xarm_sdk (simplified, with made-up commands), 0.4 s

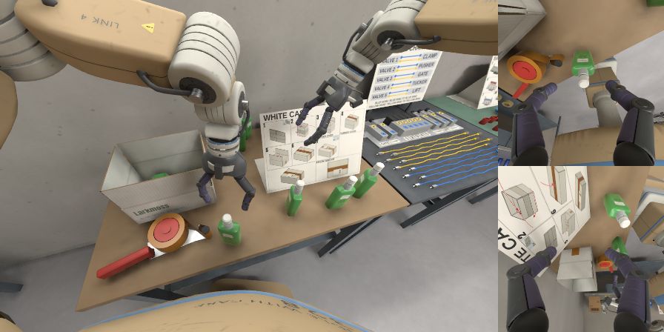R 507 -126 271, -5 40 -91, -99 -12 0, 78, tips 0 -47 146, 0 47 147. L 298 75 204, -21 4 -98, -14 -99 -1, 78, tips 0 47 146, 0 -47 147. Base. Head 4 48. Camera 98 5 564, 66 5 -75, 7 -100 0
right.set_servo_cartesian([506.6, -126.1, 270.9, 179.8, 24.0, -83.1])
right.set_gripper_position(523)
right.move_thumb(0.0, -47.1, 145.8)
right.move_index(0.0, 47.1, 146.6)
left.set_servo_cartesian([297.6, 74.9, 203.5, -179.7, 12.3, -8.0])
left.set_gripper_position(523)
left.move_thumb(0.0, 47.5, 146.3)
left.move_index(0.0, -46.7, 146.5)
base.move(0.0, 0.0, 0.0)
head.move(4.0, 48.1)

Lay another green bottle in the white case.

right.set_servo_cartesian([506.6, -126.0, 270.6, 179.9, 24.0, -83.1])
right.set_gripper_position(525)
right.move_thumb(0.0, -47.3, 145.8)
right.move_index(0.0, 46.9, 146.0)
left.set_servo_cartesian([282.5, 67.0, 193.8, -180.0, 13.8, -9.0])
left.set_gripper_position(526)
left.move_thumb(0.0, 47.7, 146.3)
left.move_index(0.0, -47.0, 146.5)
base.move(0.1, 0.0, 0.0)
